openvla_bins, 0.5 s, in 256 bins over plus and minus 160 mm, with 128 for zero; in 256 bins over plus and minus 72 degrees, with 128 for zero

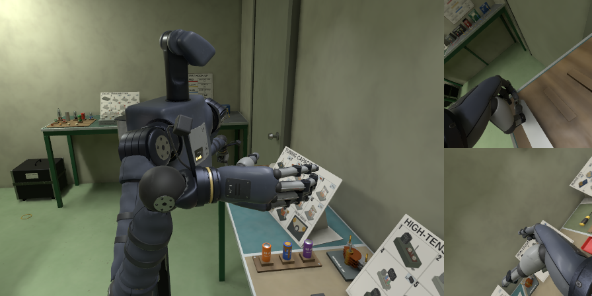R 110 30 547, 62 -21 76, 79 21 -58, 96, tips 15 -12 123, 21 106 124, 4 106 125, -13 107 122, -28 104 102. L 29 120 1855, 11 96 25, 1 25 -97, 4, tips 18 -33 106, 18 -60 108, 7 -44 69, -10 -40 61, -21 -40 56. Base. Camera 711, 0 -95 -32

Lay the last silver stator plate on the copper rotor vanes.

128 128 128 128 128 128 255 128 128 128 128 128 128 128 128 128 128 128 128 128 128 128 128 115 123 128 128 128 0 128 128 128 128 128 128 128 128 124 128 127 125 127 127 125 128 128 128
